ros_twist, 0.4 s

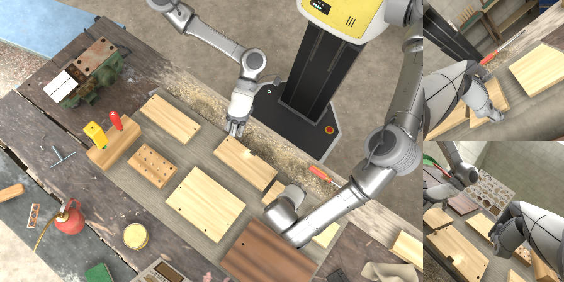R 544 -31 980, 29 17 -94, 92 24 33, 0, tips 23 48 87, 19 51 134, 6 48 81, -11 43 71. L 589 227 829, 0 0 -100, 100 -1 0, 86, tips 11 -2 134, 25 -105 137, 7 -103 135, -11 -104 131. Base. Camera 999 182 2055, -33 -23 -92, -61 79 2

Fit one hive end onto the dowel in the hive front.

right_twist: {linear: {x: 0.000, y: 0.000, z: 0.000}, angular: {x: 0.00, y: 0.00, z: 0.00}}
right_gripper: {position: 0.000}
right_thumb: {thumb_x: 0.000, thumb_y: 0.000, thumb_z: 0.000}
right_index: {index_x: 0.000, index_y: 0.000, index_z: 0.000}
right_middle: {middle_x: 0.000, middle_y: 0.000, middle_z: 0.000}
right_ring: {ring_x: 0.000, ring_y: 0.000, ring_z: 0.000}
left_twist: {linear: {x: -0.002, y: -0.013, z: 0.088}, angular: {x: -0.02, y: 0.11, z: 0.23}}
left_gripper: {position: 0.070}
left_thumb: {thumb_x: 0.002, thumb_y: -0.012, thumb_z: -0.006}
left_index: {index_x: 0.000, index_y: 0.009, index_z: 0.001}
left_middle: {middle_x: -0.002, middle_y: 0.014, middle_z: -0.005}
left_ring: {ring_x: 0.000, ring_y: 0.022, ring_z: 0.002}
cmd_vel: {linear: {x: 0.000, y: 0.000}, angular: {z: 0.000}}
